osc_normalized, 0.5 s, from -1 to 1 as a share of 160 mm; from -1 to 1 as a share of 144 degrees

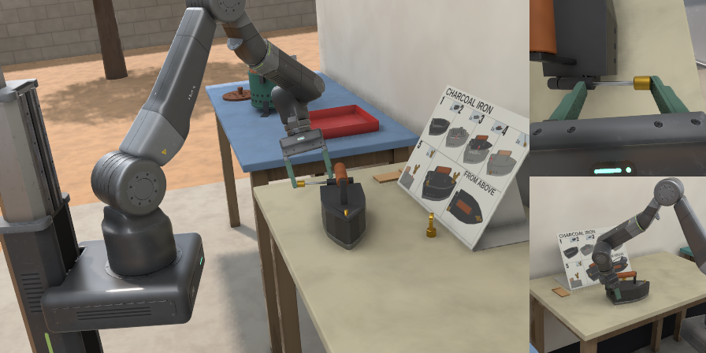R 440 314 889, 18 -39 -90, -98 -5 -18, 84. Camera 417 -1144 1469, -6 93 -36, 99 3 -10

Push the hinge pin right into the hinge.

[0.052, -0.002, 0.004, 0.001, -0.009, 0.004, -0.19]
